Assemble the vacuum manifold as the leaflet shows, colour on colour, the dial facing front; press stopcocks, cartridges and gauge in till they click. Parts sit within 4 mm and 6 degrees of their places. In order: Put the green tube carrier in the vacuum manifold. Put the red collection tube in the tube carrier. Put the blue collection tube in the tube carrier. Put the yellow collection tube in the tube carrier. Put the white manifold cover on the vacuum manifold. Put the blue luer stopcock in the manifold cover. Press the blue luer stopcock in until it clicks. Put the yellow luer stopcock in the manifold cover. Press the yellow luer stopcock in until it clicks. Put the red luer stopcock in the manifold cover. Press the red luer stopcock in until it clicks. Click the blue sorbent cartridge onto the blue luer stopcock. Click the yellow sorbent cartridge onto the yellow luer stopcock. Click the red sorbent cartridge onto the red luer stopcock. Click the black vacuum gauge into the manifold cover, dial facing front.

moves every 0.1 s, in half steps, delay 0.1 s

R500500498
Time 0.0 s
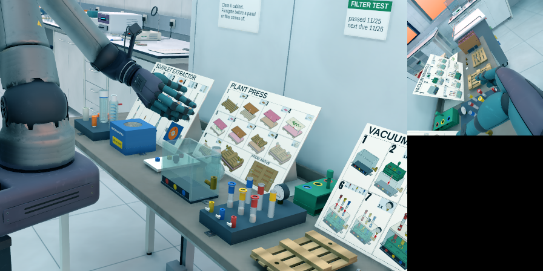C517 R493561534590536524519516403096t515488623i521606624m504606625r487607622l472604602e399480502

Rm500498500
Ri498500500m500481499r500489501l500498501
Ri496500500m500456485r500458494l502476507
R502498496i495500500m502445462r502437467l506446496
Rm502458456r503449447l507439468
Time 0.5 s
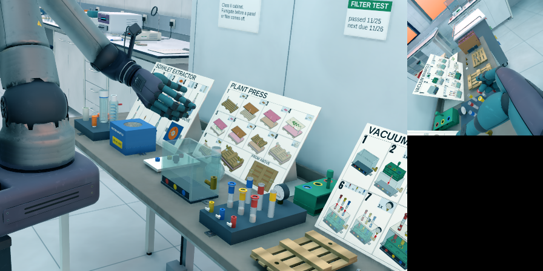C517 R493561534590536524519516403086t515488623i518605624m504573618r487578620l473590608e399480502

Ri498500500m502482468r502476456l504462454
Rr501496479l502488463
Rm500499494l500500483
Rm500500496r500501495l501500494
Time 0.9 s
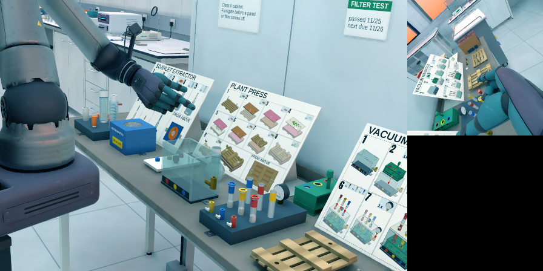C517 R493561534590536524519516403072t515488623i516605624m506544577r490539570l479539562e399480502

B499495500
B496482500
B492467500
B490459500
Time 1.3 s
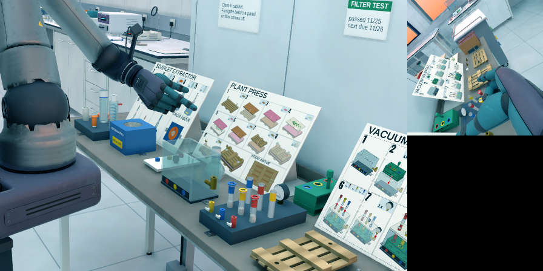C517 R496561531590536524519516403072t515488623i516605624m506544575r490540566l479539559e401480500

B490461500
B493472500
hold
hold
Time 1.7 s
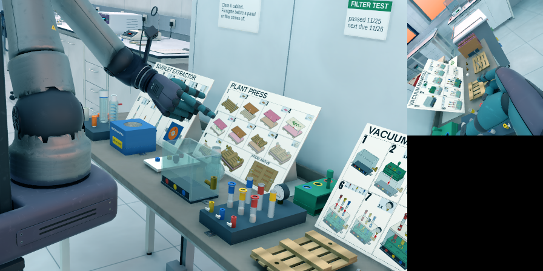C517 R505561517590536524519516403072t515488623i516605624m506544575r490540566l479539559e410480487

hold
hold
hold
hold
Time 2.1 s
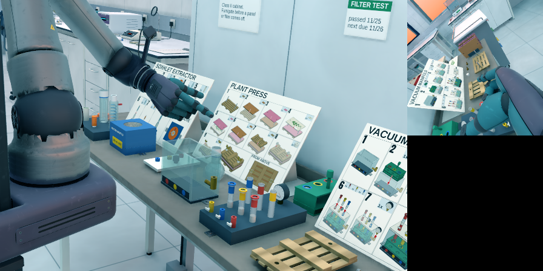C517 R504561519590536524519516403072t515488623i516605624m506544575r490540566l479539559e410480487

hold
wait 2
R504498496
R507496495502500498500
R515494492502500496500e508498501
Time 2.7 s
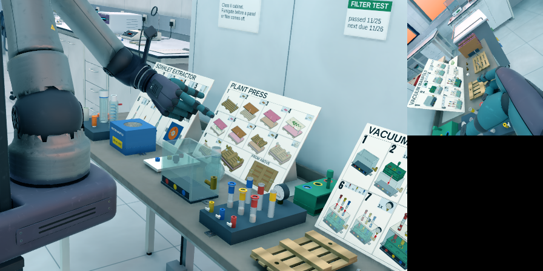C517 R504561519590536524519516403072t515488623i516605624m506544575r490540566l479539559e410480487

R521490492501500494500e514496500
R529488489503498492500e522494499
R537484486503498490500e526492499
R544482483505498487500e530490499
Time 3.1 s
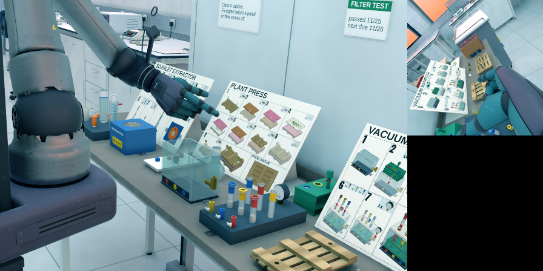C517 R508559518591532525520516403072t515488623i516605624m506544575r490540566l479539559e413479487

R550478480505498487500e534490498
R556476480506496485500e538488496
R560474477508494483500e542488493
R564472475510492483500e545486491
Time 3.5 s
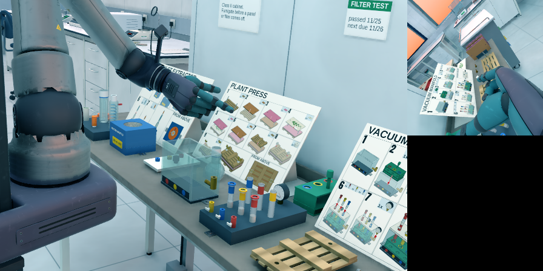C517 R515556516593526526522517404072t515488623i516605624m506544575r490540566l479539559e417478487

R567472472510492483500e547486487
R567470470512490483500e550486482
R569470468514488482500e552486478
R567470466514486482500e551484472
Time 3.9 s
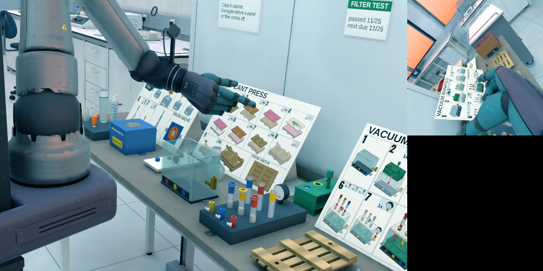C517 R526551512594515532529520406072t515488623i516605624m506544575r490540566l479539559e425476485

R566470464516484482500e551484468
R562470463516482484500e550484464
R558470461519480486500e546484459
R554472460521478488500e543484453
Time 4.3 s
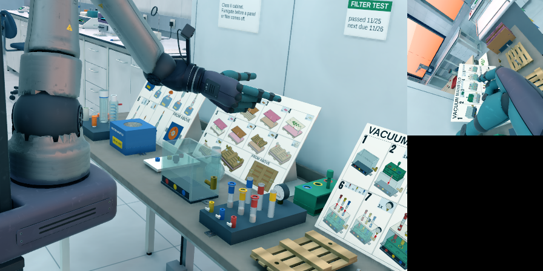C517 R539545507591501542540525412072t515488623i516605624m506544575r490540566l479539559e436472479

R548474460521476490500e539486449
R540476459521474490500e532486444
R533476458521474492500e525486441
R523478457522472496500e517488440
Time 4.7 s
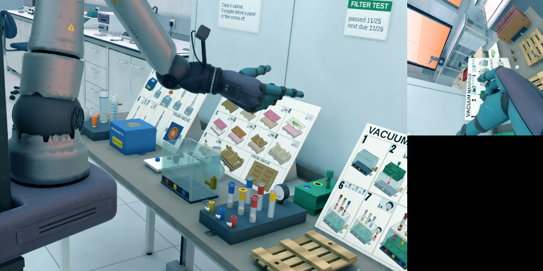C517 R546541502585492552551532420072t515488623i516605624m506544575r490540566l479539559e440471473

R517480458520472498500e511488438
R507484459518472500500e503488439
R500488466516470502500e497492442
R494490481508466503500e492494451
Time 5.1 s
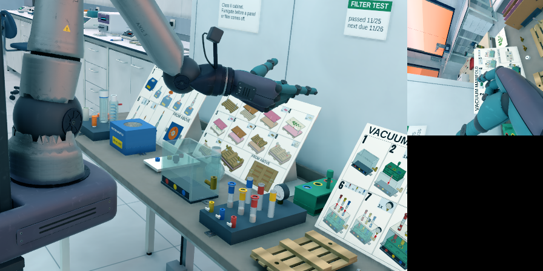C517 R549538496576483563563539433072t515488623i516605624m506544575r490540566l479539559e443469463

R489494505496462502500e492496463
R486496532484456498500e495498474
R484498552471452495500e498498482
R481502565463448492500e501500488
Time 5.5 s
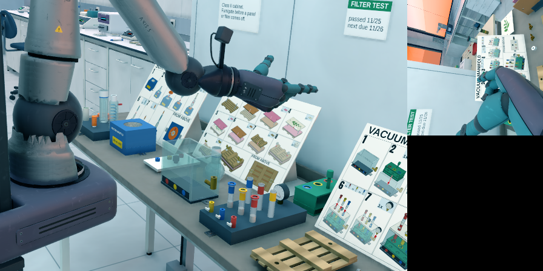C517 R547537497559484579577539450072t515488623i516606624m506544575r490540566l479539559e442468455

R477508565459448491500e503498492
R473514559455450491500e505500493
R471520548454452489500e503500494
R470524538452454489500e503500494
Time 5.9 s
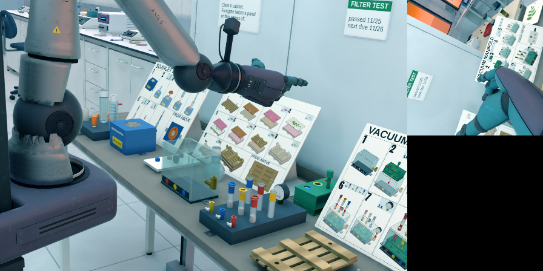C517 R542539509534502594591525467072t515488623i516606624m506544575r490540566l479539559e443468454

R471530527452456489500e503500494
R472534517452458489500e503500492
R473536509455462491500e503500494
R476538499455464491500e503500494
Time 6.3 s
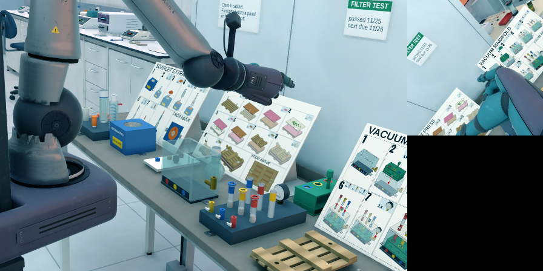C517 R536544513511526596598513485072t515488623i516606624m506544575r490540566l479539559e443468453

R477538493457466491500e503500494
R480538486457468491500e503500494
R484536480459472491500e501500494
R487534475461474490500e501500494
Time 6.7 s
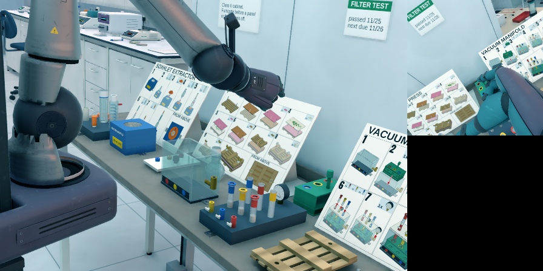C517 R533551513497546589600506500072t515488623i516606624m506544575r490540566l479539559e444468452

R489532473463476490500e501500494
R492530469465480490500
R494526468467482492500
R497522470471484493500
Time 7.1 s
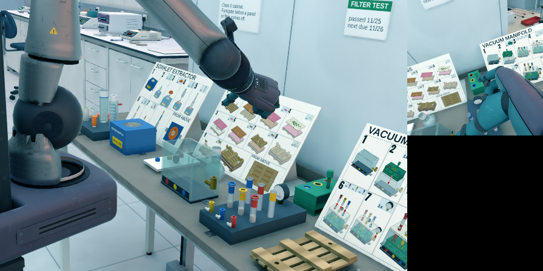C517 R531557508489565576599502513072t515488623i516606624m506544575r490540566l479539559e444468451

R497520472473486493500
R497518474477488495500
R499514476479490494500
R499510478483490496500
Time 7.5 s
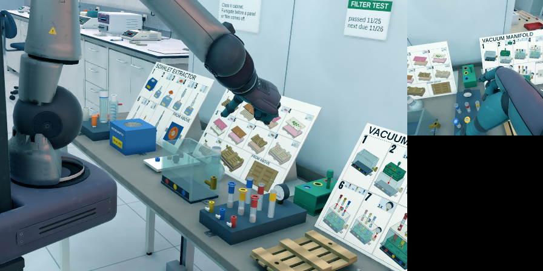C517 R530561503486576563598500521072t515488623i516606624m506544575r490540566l479539559e444468451

R500508482488492497500
R501506488492494499500
R499504492496498498500
hold
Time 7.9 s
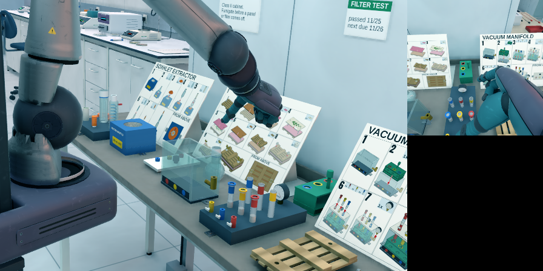C517 R530563499485581556597500526072t515488623i516606624m506544575r490540566l479539559e444468451

hold
hold
hold
hold
R513504511496498498500t500508502i500493502
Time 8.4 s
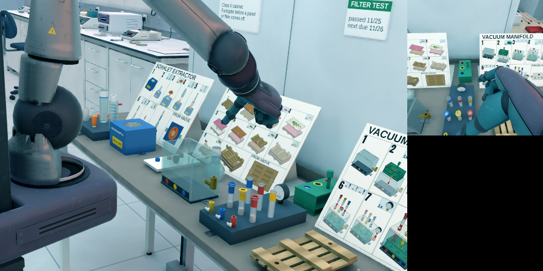C517 R530564499485582556597500526072t515488623i516606624m506544575r490540566l479539559e444468451

R531510525492496497500t500512501i500489501e536504502
R558522546485492496500t500511501i500488501
R580530563479490494500t500511500i500488500
R593536578475488493500t500511500i500488500
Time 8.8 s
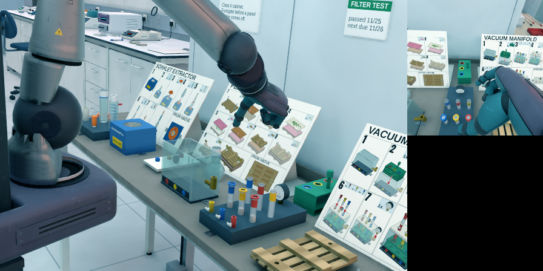C517 R538567505485586549596500529052t515501625i516591625m506544575r490540566l479539559e453469453

R603540587473486491500t500512500i500488500
R605540589473486489500t500511500i500495500
R607542590473486489500t500503500i500495500
R607542590474488487500t500503500
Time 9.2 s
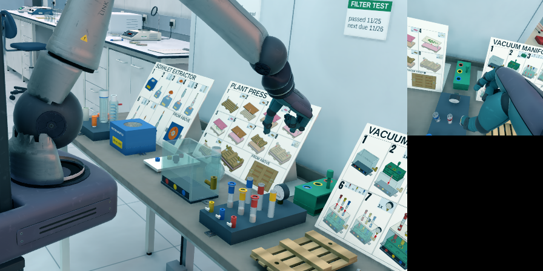C517 R555574519485593534593501537034t515513625i516581625m506544575r490540566l479539559e469476464

R607542590474488487500t500499500i500499500
R607542588474488487500t500509499i500491499m500500498r500500499l500501499e559586630
R605542589472486487500t500502500i500499500m500499500r500499500l500501500e550602641
R605542589472486485500t500510499i500490499m500500499r500500499l500500499e544618642
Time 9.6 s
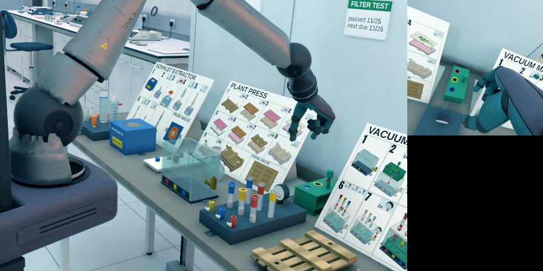C517 R572581533490598519590501544026t515518624i516574625m506544573r490540566l479539559e481489484

R603542591474486485500t500497500i500504500m500500501r500500501l500500501e546632624
R596550584476486485500t500497500e550638599
R583560573480488486500e549640579
R563574555485490490500
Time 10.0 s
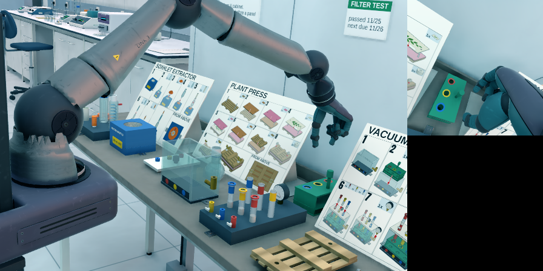C517 R589590547496600504586501551030t515516624i516578625m506544574r490540567l479539560e488511502

R541580538491494491500
R522574520i499500500
R511558507
R504536500500500498500
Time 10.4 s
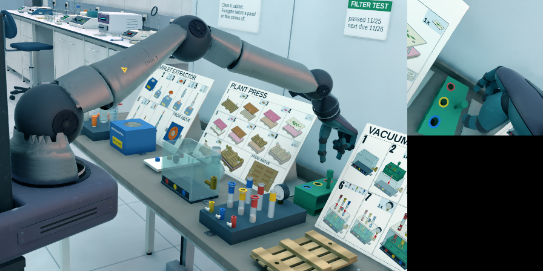C517 R594601552499600500585501553031t515515624i515578625m506544574r490540567l479539560e492523507

hold
hold
hold
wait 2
R498498498
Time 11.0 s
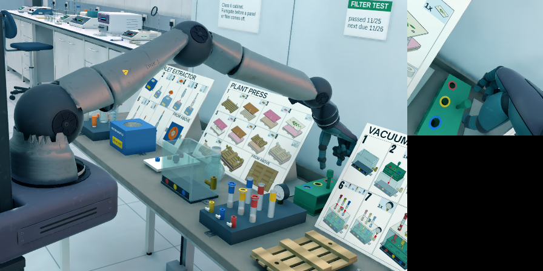C517 R595604552500600500585500553031t515515624i515578625m506544574r490540567l479539560e493525507

R496496496
hold
R498496498
hold
hold
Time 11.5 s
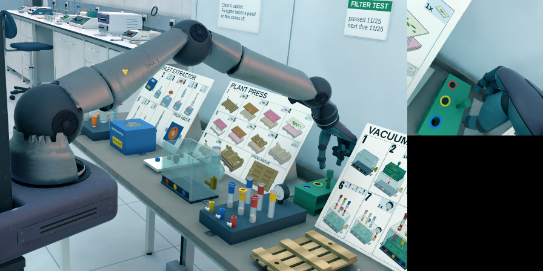C517 R594604552500600500585500553031t515515624i515578625m506544574r490540567l479539560e493525507

hold
R500506498t500505500i500495500
R500514498
R500524498t500505500
R500530498t500504500i500496500
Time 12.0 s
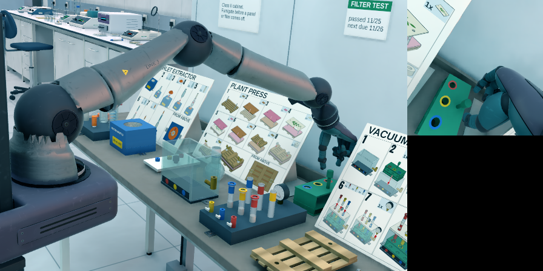C517 R595605552500600500585500553025t515519624i515574625m506544574r490540567l479539560e493526507

R500528498t500504500i500496500
R500524498t500504500i500496500
Rt500504500i500496500
Rt500504500i500496500
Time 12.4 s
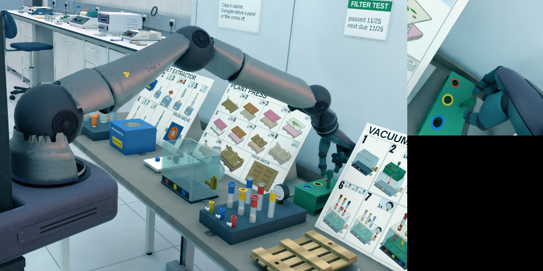C517 R595610552500600500585500553019t515523624i515571625m506544574r490540567l479539560e494528508

Rt500504500i500496500
R498500496t500504500i500496500
Rt500504500i500496500
Rt500504500i500496500
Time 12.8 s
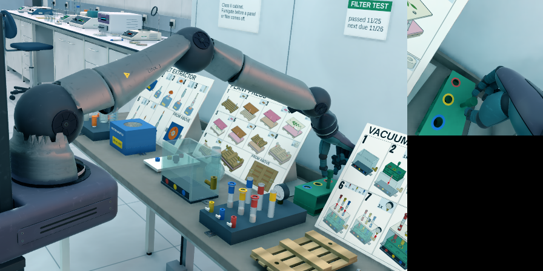C517 R595611552500600500585500553012t515528624i515566625m506544574r490540567l479539560e494529508

Rt499504500i500496500
Rt499504500i500496500
Rt499504500i500495500
Rt500501500i500499500
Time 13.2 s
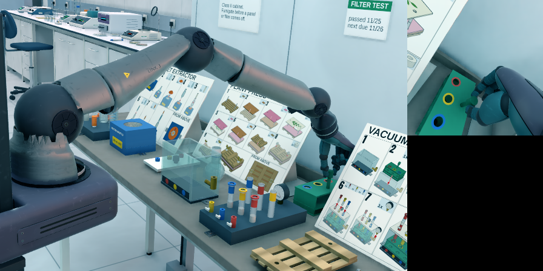C517 R595611552500600500585500553006t515532625i515563626m506544574r490540567l479539560e494529508

Rt501507498i501493498m500500499r500500499l500500499
Rt501514495i502486495m500500497r500500497l500500497
Rt502519493i503481493l501500497
Ri503482493m500500497r500500497
R500488498i503481493m500500497r500500497l501501498
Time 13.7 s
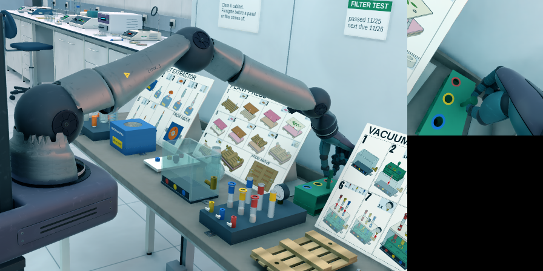C517 R595611552500600500585500553004t515534624i515561625m506544572r490540564l479539557e494529508

R500472498m500500497r500500497l501501498
R500442498m500500497r500500497l500500498
R498410498m500500497r500500497l500500498
R498382500e486452487
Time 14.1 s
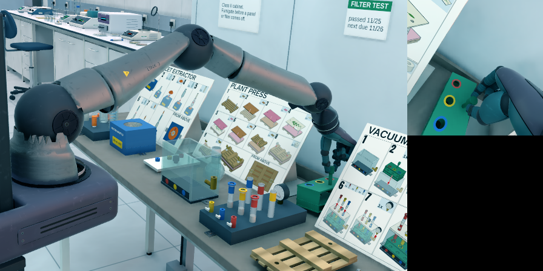C517 R595606552500600500585500553004t515534624i515561625m506544568r490540561l479540554e494527508

R498366500m500500497r500501497l500501498
R494358497
R487358491500498500500m500500497l500501498
R468364486500496500500r500501498
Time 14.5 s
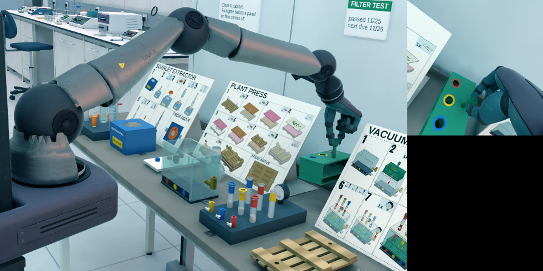C517 R594582552500600500585500553004t515534624i515561625m506544565r490541557l478541552e490516505

R449372476500494500500
R424392470500488502500m500501499r499501499e435404475
R400416473500478502500e422398469
R385446483498468502500r500502499e423404462
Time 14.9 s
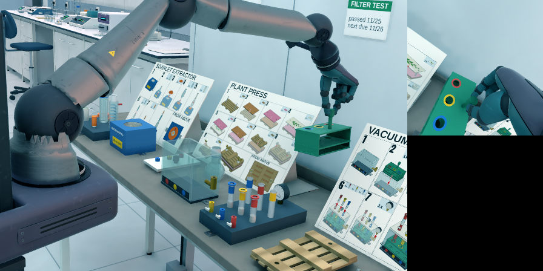C517 R584563548500600500581500558004t515534624i515561625m506545563r490542556l478541551e480501501

R381470499498460502500e431420462
R387486513498454502500e445436462
R394496520498452502500e460452464
R400500523498450500500
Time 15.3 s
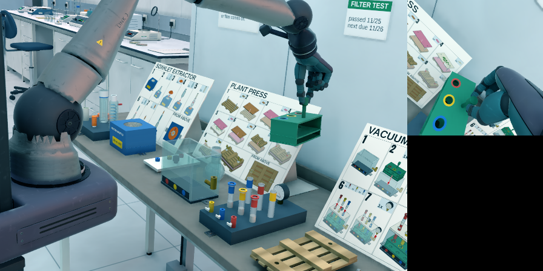C517 R565560549500600499565501576004t515534624i515561625m506545563r490543555l478541551e469489495

R404504525498452500500
R407504529500452502500
R407506531500452502500
R409508533500452502500
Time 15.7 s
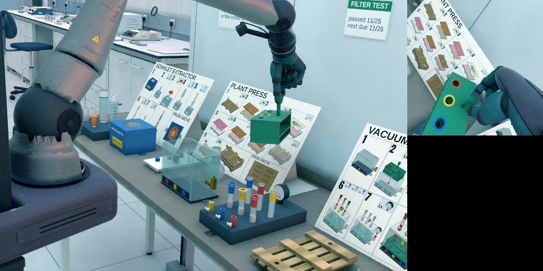C517 R550561553500600499542501591004t515534624i515561625m506545563r490543555l478541551e465484490

R411510530498450500500
R413510532498452500500
R413510532500452502500
R413510532500452502500e497494492
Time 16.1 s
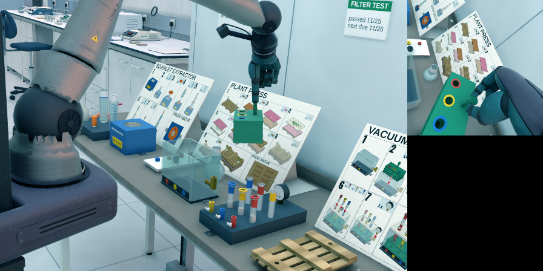C517 R535563558501600498516502599004t515534624i515561625m506545563r490543555l478541551e462482489

R411512532500452502500e499496494
R413510530498452500500
R413512530498452500500
R413510532498450500500
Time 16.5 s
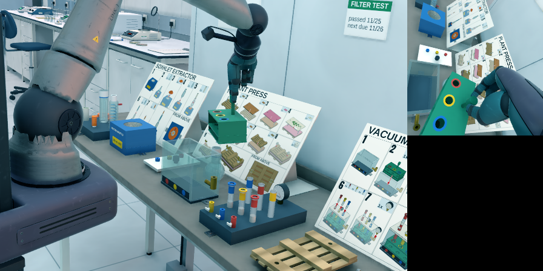C517 R521565564501600497488503599004t515534624i515561625m506545563r490543555l478541551e462481488

R413512532500450500500
R415514532500452500500
R419518527500456500500
R432524522500464500500
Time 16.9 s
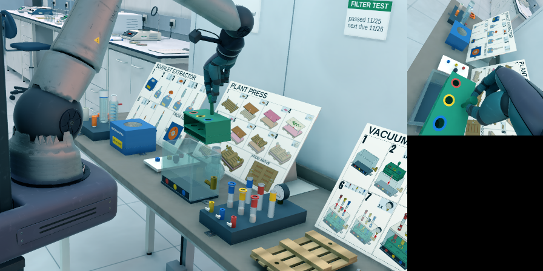C517 R509567569502600497464503593004t515534624i515561625m506545563r490543555l478541551e461482489

R453530515500476500500
R477528507500486502500
hold
R498506498
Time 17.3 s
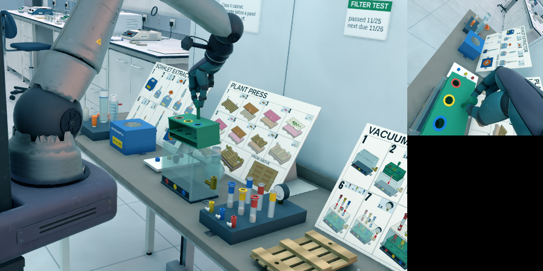C517 R501572571503600497452504587004t515534624i515561625m506545563r490543555l478541551e461483492

hold
hold
R500504496502504498500
R502510496504506496500
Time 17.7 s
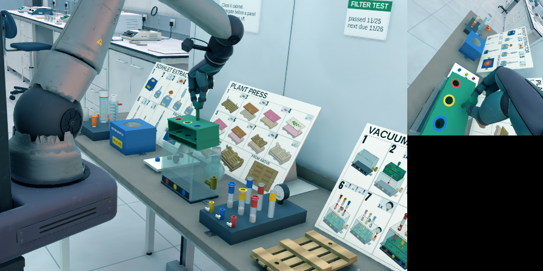C517 R501573571502600498451503587004t515534624i515561625m506545563r490543555l478541551e461483492

R502516496504506496500
R500518498
R498514500
R496508502
